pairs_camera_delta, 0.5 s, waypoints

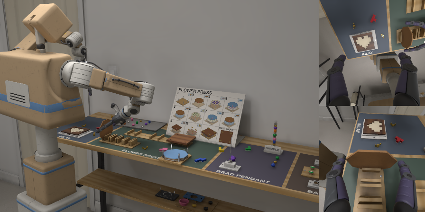R -296 122 1945, -68 50 53, 49 -22 84, 126, tips 0 -75 146, 0 74 147. L -451 -85 2010, 0 97 26, 78 16 -61, 126, tips 0 75 146, 0 -74 147. Base. Camera 692, -1 -97 -26

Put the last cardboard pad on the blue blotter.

R: position x=+1 y=+3 z=+1 rotation rx=+0.0 ry=+0.1 rz=-0.1 grip=-1 thumb thumb_x=+0 thumb_y=+0 thumb_z=+1 index index_x=+0 index_y=-1 index_z=+0 | L: position x=+0 y=+0 z=+0 | base forward=+0 left=+0 turn_left=+0.0
